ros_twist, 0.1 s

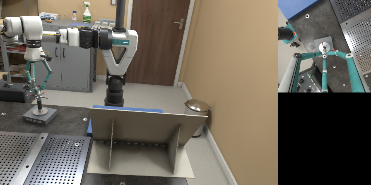R 438 -406 162, 0 0 -100, 45 -89 0, 23, tips 0 -18 199, 16 9 199, -16 9 199. Base. Camera 1461 -139 680, -87 19 -45, 15 98 11

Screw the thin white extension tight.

twist: {linear: {x: -0.004, y: -0.003, z: -0.002}, angular: {x: 0.01, y: 0.00, z: 2.03}}
gripper: {position: 0.023}
thumb: {thumb_x: 0.000, thumb_y: 0.000, thumb_z: 0.000}
index: {index_x: 0.000, index_y: 0.000, index_z: 0.000}
middle: {middle_x: 0.000, middle_y: 0.000, middle_z: 0.000}
cmd_vel: {linear: {x: 0.000, y: 0.000}, angular: {z: 0.00}}
